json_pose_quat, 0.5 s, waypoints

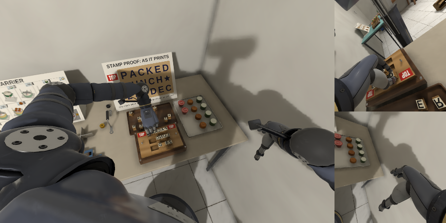R 458 -146 261, 0 0 -100, 100 0 0, 96, tips 15 -12 123, 21 106 124, 4 106 125, -13 107 122, -28 104 102. L 373 292 83, -8 -9 -99, 67 74 -12, 6, tips 16 -32 124, 16 -60 125, 7 -45 62, -10 -43 56, -22 -42 51. Base. Head 29 52. Camera 115 37 709, 53 30 -79, 49 -87 0
{"right": {"position": [0.458, -0.146, 0.261], "rotation": [0.000, -0.707, -0.707, 0.000], "gripper": 0.096, "thumb": [0.015, -0.012, 0.123], "index": [0.021, 0.106, 0.124], "middle": [0.004, 0.106, 0.125], "ring": [-0.013, 0.107, 0.122], "little": [-0.028, 0.104, 0.102]}, "left": {"position": [0.373, 0.292, 0.083], "rotation": [0.021, -0.359, -0.932, 0.055], "gripper": 0.006, "thumb": [0.016, -0.032, 0.124], "index": [0.016, -0.060, 0.125], "middle": [0.007, -0.045, 0.062], "ring": [-0.010, -0.043, 0.056], "little": [-0.022, -0.042, 0.051]}, "base": [0.000, 0.000, 0.000], "head": [0.513, 0.912]}

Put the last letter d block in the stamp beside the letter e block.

{"left": {"position": [0.371, 0.290, 0.073], "rotation": [-0.002, -0.360, -0.933, 0.000], "gripper": 0.000, "thumb": [0.017, -0.044, 0.121], "index": [0.018, -0.050, 0.122], "middle": [0.006, -0.045, 0.062], "ring": [-0.011, -0.043, 0.055], "little": [-0.021, -0.041, 0.051]}}
